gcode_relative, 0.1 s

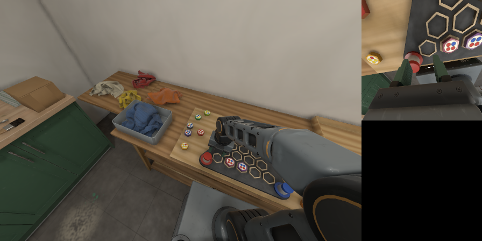R 323 126 104, 0 -1 -100, -8 -100 1, 49. Base. Camera 12 194 635, 60 23 -76, 36 -93 0

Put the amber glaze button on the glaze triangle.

G91 G1 X1.0 Y23.2 Z-1.5 A0.1 B0.0 C-0.6 S55.9
